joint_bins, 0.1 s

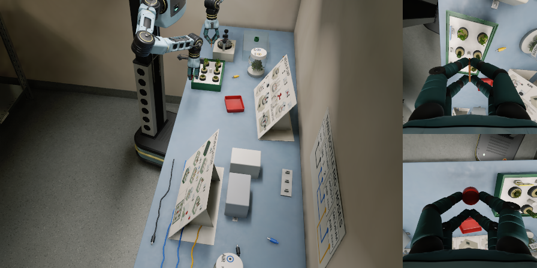R joints 78 73 -104 135 69 -75 -40, 321 -238 181, 0 0 -100, -25 97 0, 24, tips 19 -18 130, 19 22 131, -19 5 130, -19 -6 130. L joints 93 37 -106 136 75 -73 -52, 302 56 238, 7 -12 -99, 89 45 1, 0, tips 19 7 131, 19 -9 131, -19 -7 131, -19 8 131. Torso joints 880. Base. Camera 990 -1766 1425, -26 65 -71, 92 39 2

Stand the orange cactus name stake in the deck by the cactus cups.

128 128 128 128 128 128 128 21 128 128 128 128 128 128 128 128 128 128 128 128 121 114 123 122 119 130 131 0 128 128 128 128 128 128 128 128 128 128 128 128 128 128 128 128
